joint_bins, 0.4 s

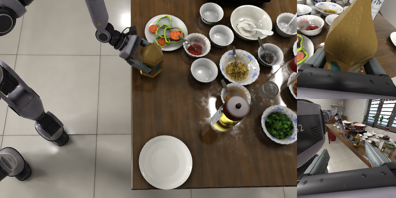R joints 37 29 -10 106 -56 87 -58, 373 -116 1137, -26 96 -7, 93 27 24, 94. L joints 9 101 -71 108 -44 -46 -26, 355 606 852, 82 38 -43, 42 -91 1, 85. Torso joints 377. Camera 689 156 1825, -21 31 -93, 72 69 6

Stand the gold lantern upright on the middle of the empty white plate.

128 128 128 128 128 128 128 255 137 105 164 134 177 139 55 204 128
